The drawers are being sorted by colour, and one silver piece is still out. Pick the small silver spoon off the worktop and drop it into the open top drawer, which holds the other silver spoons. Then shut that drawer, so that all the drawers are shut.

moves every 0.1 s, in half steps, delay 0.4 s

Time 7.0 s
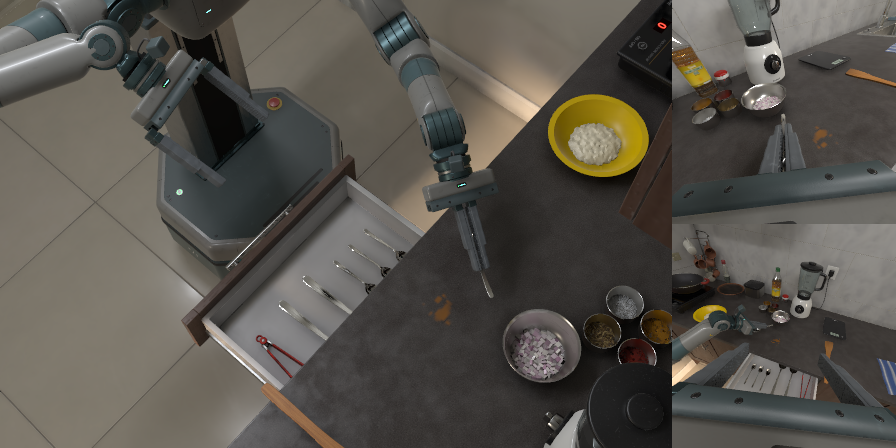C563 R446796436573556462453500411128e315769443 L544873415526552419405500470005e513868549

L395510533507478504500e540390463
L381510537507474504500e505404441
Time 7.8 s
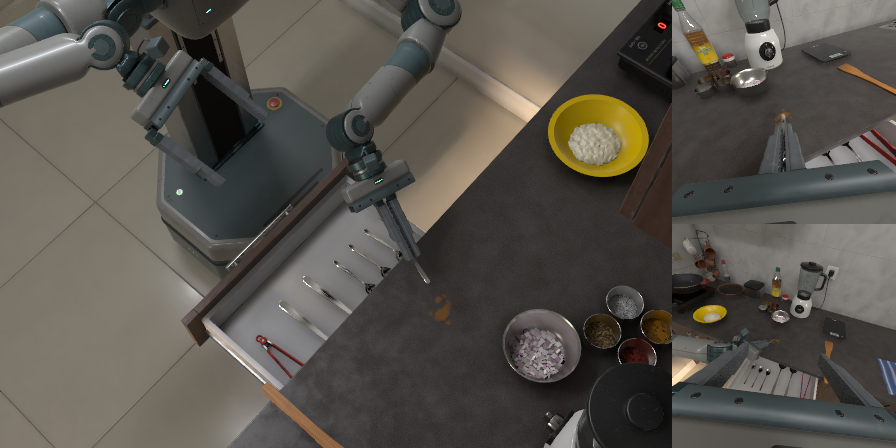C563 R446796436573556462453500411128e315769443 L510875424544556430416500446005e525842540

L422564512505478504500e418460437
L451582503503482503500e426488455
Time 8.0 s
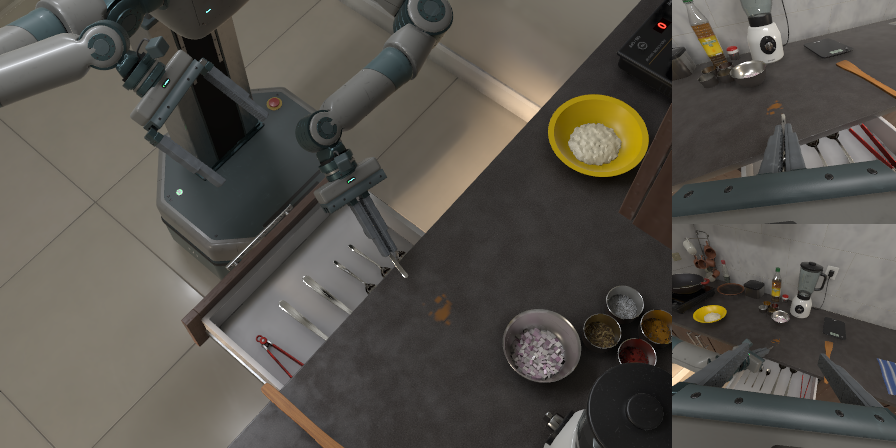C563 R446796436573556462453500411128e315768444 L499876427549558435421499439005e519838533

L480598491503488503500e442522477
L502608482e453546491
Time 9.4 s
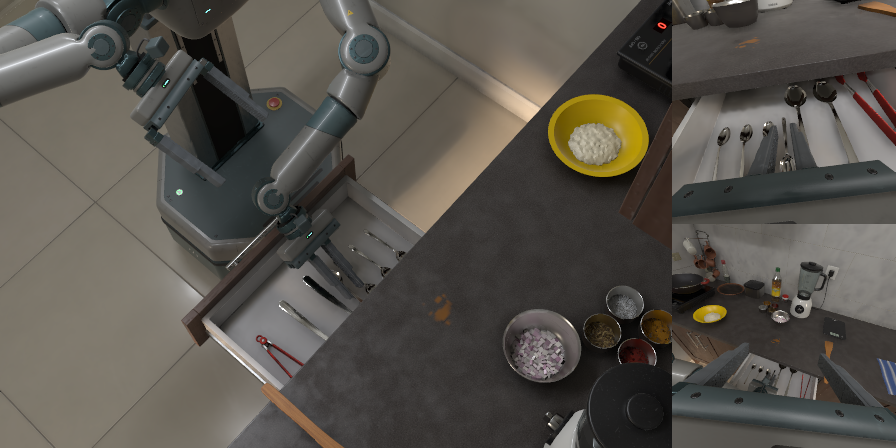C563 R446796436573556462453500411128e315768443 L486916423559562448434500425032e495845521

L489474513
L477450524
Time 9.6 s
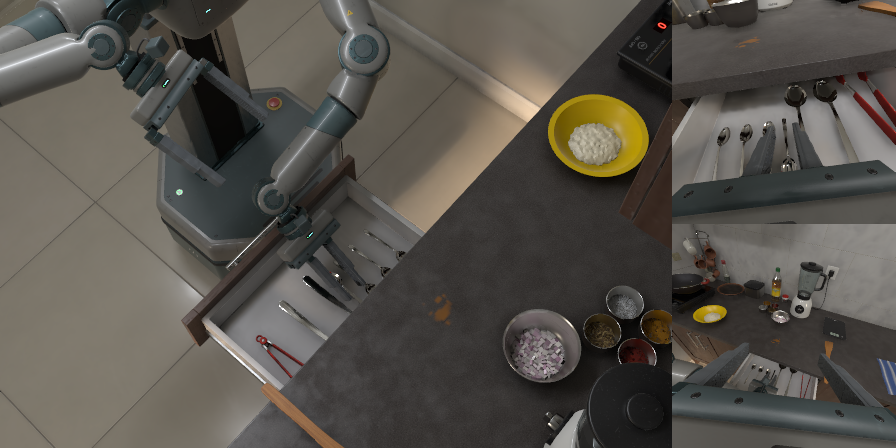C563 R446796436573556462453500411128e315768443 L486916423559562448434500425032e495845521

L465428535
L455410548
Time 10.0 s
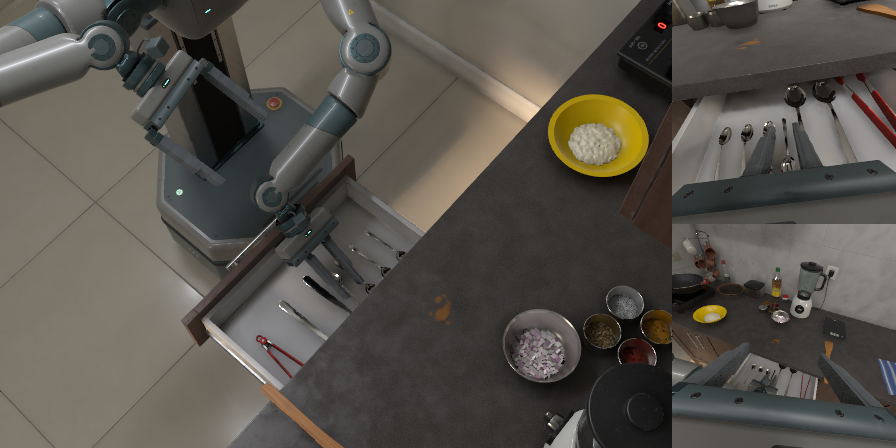C563 R446796436573556462454500411128e315768443 L484912424559562448434500425032e496843521

L445420598504500506500e525420487
L448442613506498506500e522426490
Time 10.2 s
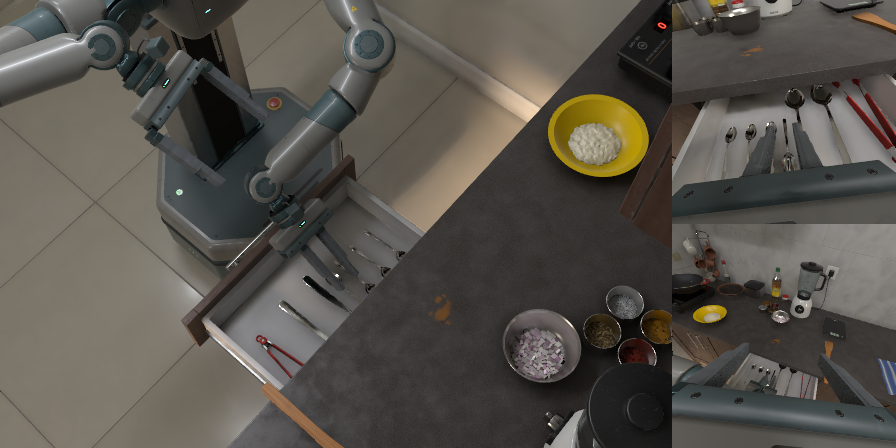C563 R446796436573556462454500411128e315768443 L481905428559562448434500425032e498840521

L452462625508498507500e519434494
L456480633510498508500e516446497
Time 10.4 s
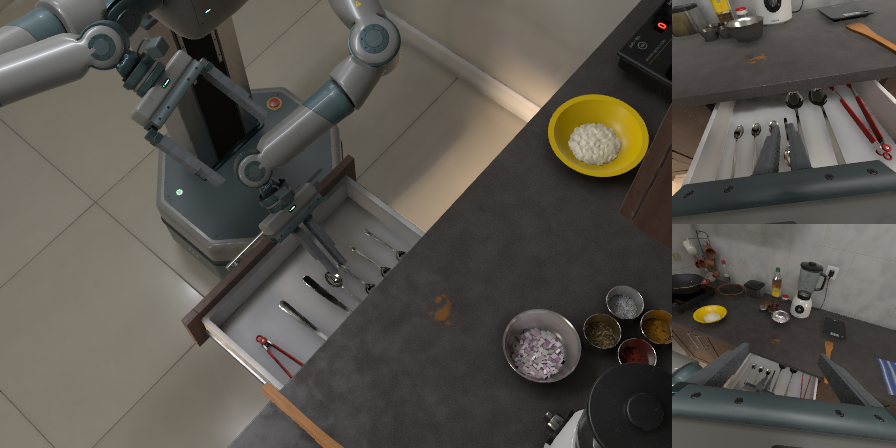C563 R446796436573556462454500411128e315768444 L476897433558562447433499426000e501835521

L459490636510498508500e508444494
L461498639510498509500e506456496
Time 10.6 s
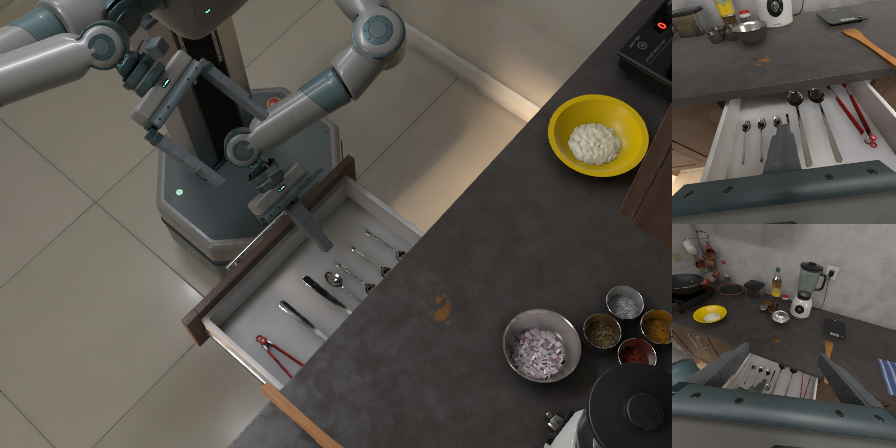C563 R446796436573556462454500411128e315768444 L471892442557564448433499426000e504828520

L462502635510498509500e496458492
L466512622510498508500e496482494
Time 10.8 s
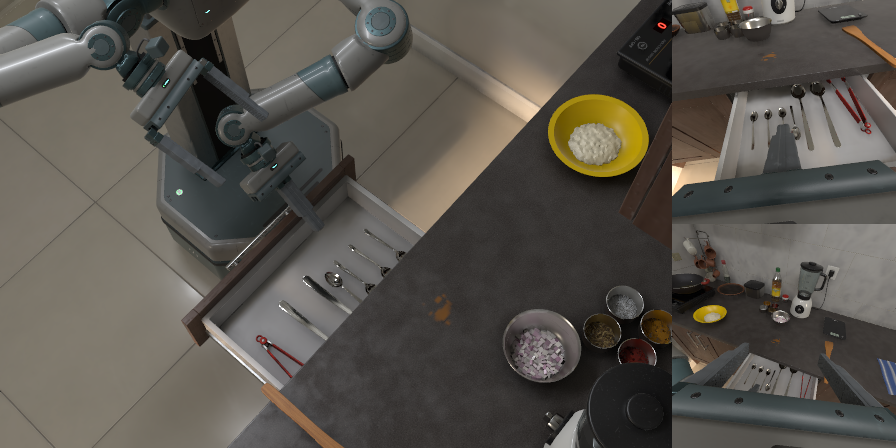C563 R446796436573556462454500411128e315768444 L467889453555566449433499426000e505823520

L473524603508498507500e490506497
L478550579507498504500
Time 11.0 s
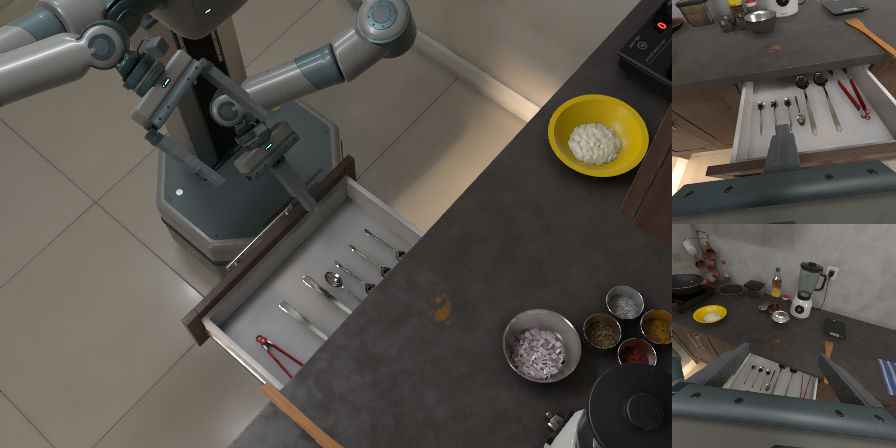C563 R446796436573556462454500411128e315768444 L464889464554569451433499426000e506819519

L484570556505500504500
L491592533
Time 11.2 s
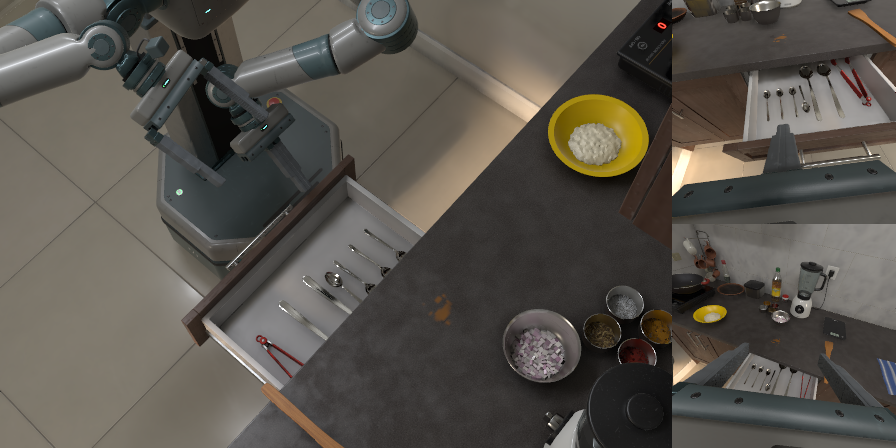C563 R446796436573556462454500411128e315768443 L461889475552571452433499426000e506816519

L498600514e492576512
L507592498e499566515
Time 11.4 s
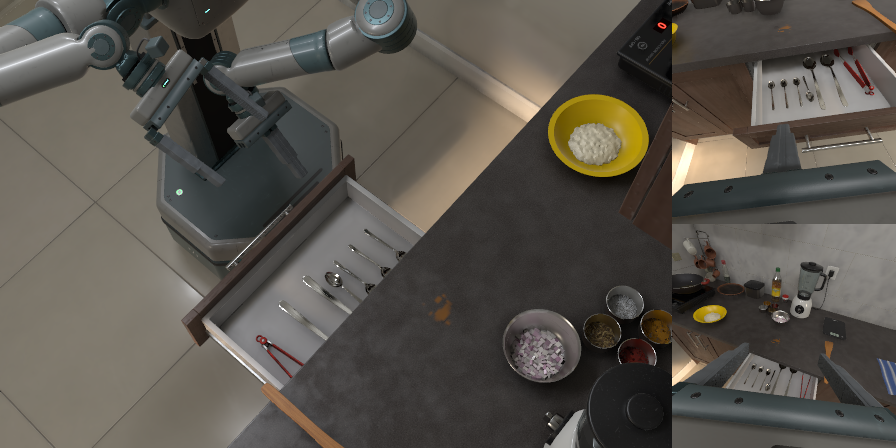C563 R446796436573556462454500411128e315768443 L459892481551573454434499425000e506816519

L520572485
L537544472
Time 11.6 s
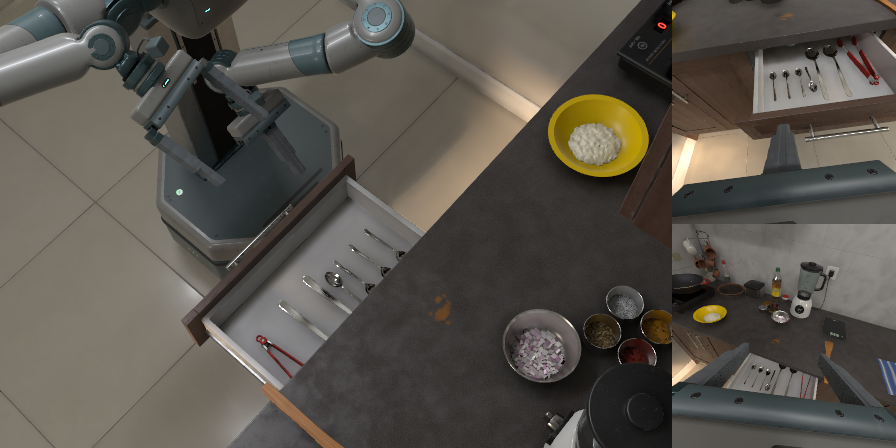C563 R446796436573556462454500411128e315768443 L458900486550574455433500425000e504823519

L549524459
L556508451
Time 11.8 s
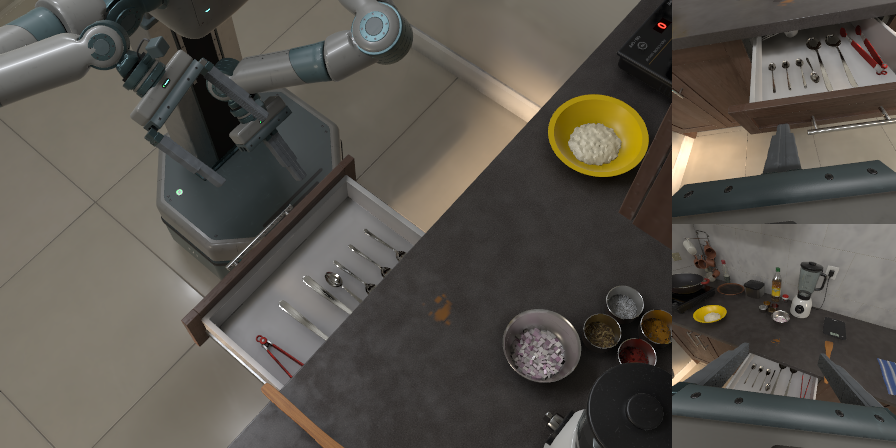C563 R446796436573556462453500411128e315768443 L458907486550574455433500425000e504827520

L564500445498500499500
L577498433496500494500e534474513
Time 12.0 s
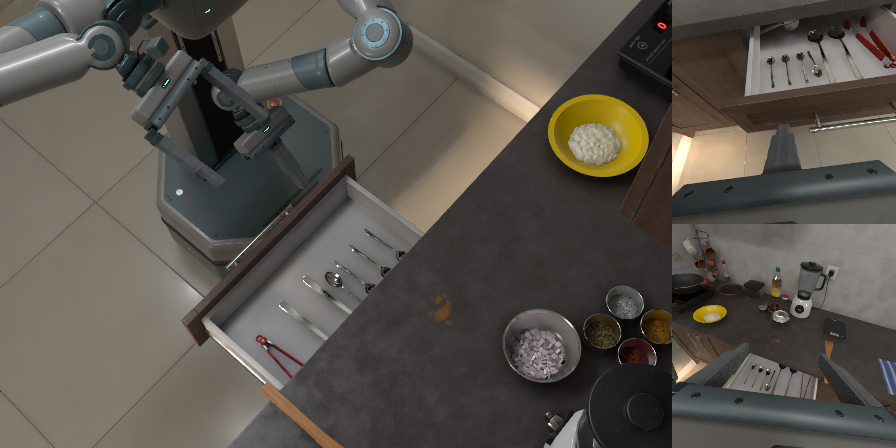C563 R446796436573556462453500411128e315768444 L461914484550574455434500425000e505832522

L594496419492498491500e527470509
L603496412489500488500e525470508
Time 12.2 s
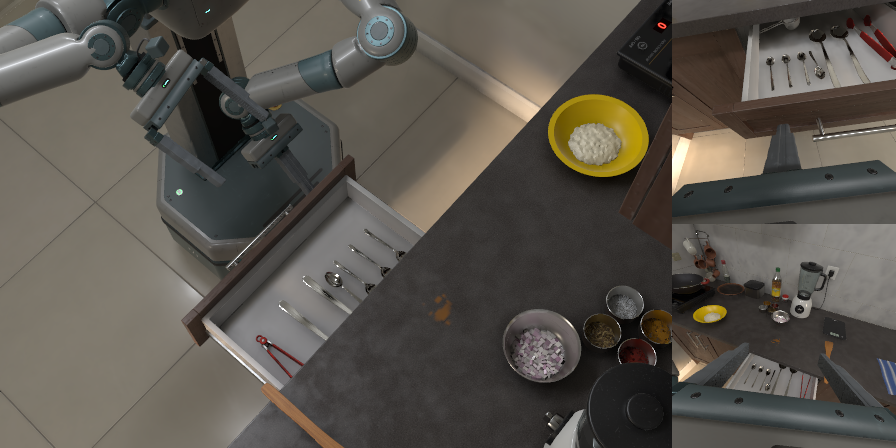C563 R446796436573556462453500411128e315768444 L465915480550574456433500425000e508831523

L608496407487500487500e524478510
L611496406487500487500e518484508
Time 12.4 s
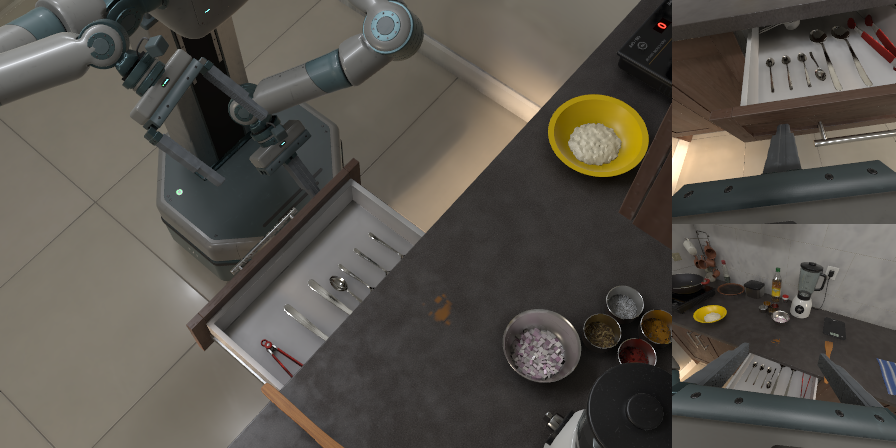C563 R446796436573556462453500411128e315768444 L470915475550574455433500425000e511830524

L611494406487500487500
L613494407487500487500
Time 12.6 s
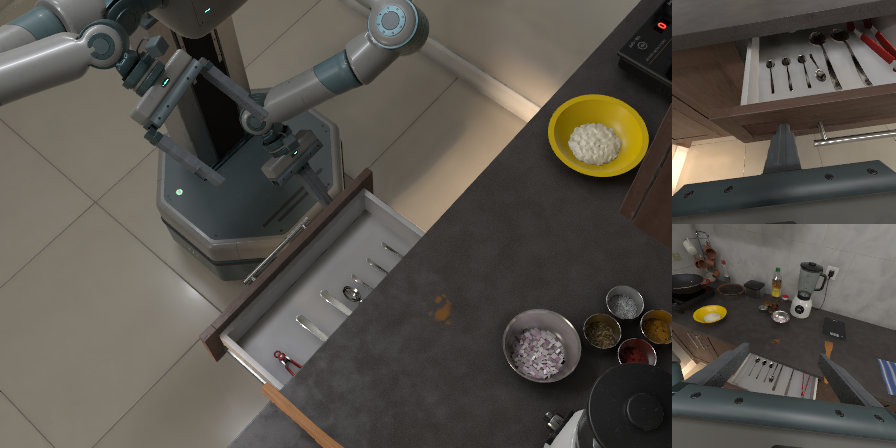C563 R446796436573556462453500411128e315768444 L478915467553571454434500425000e513827525

L611494406487500487500e505502504
L608494409489498488500e496506499
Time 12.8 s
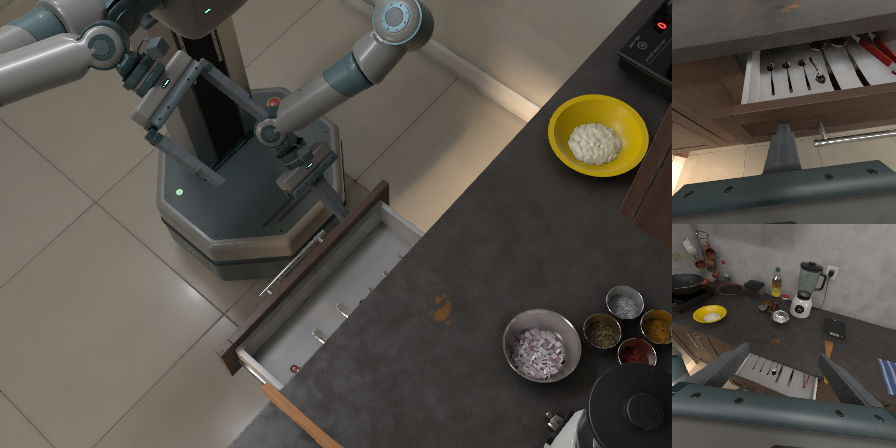C563 R446796436573556462453500411128e315768443 L487915459555568451433500425000e515825526

L601494415490498491500e494506498
L587496428494500494500e494508498
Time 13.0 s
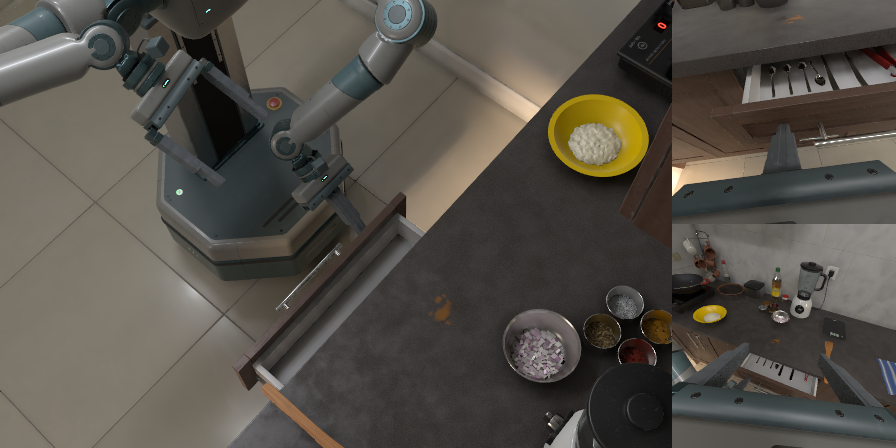C563 R446796436573556462453500411128e315768444 L496915451557564449433500425000e516825526

L569496443e493506496
L549496461
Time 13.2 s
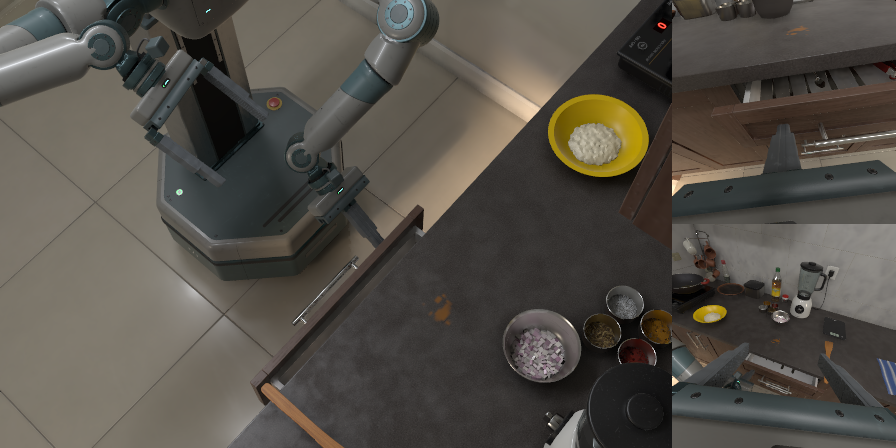C563 R446796436573556462453500411128e315768444 L506915443559561447434500425000e516825527

L532496475
L517496487
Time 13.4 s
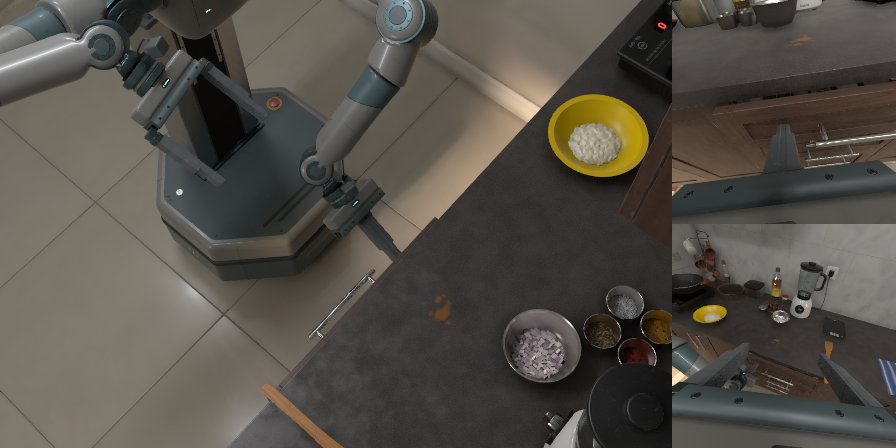C563 R446796436573556462453500411128e315768443 L513915437561558446434500425000e516826526

hold
hold
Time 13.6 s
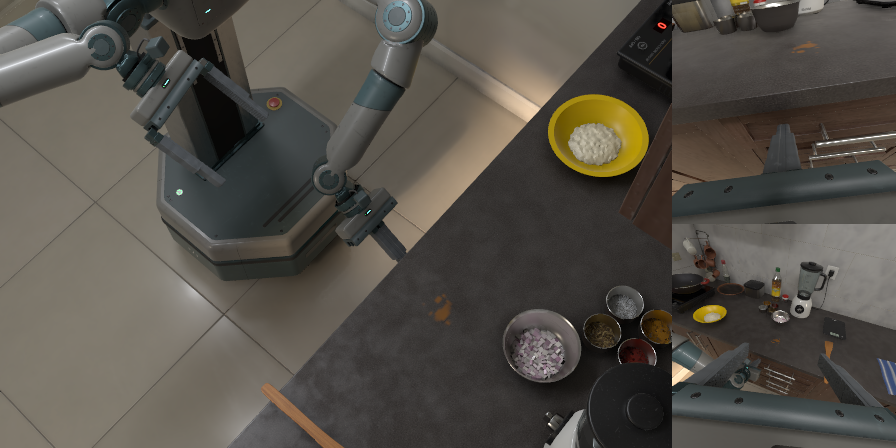C563 R446796436573556462453500411128e315768443 L518915432561558446434500425000e515826526

hold
hold
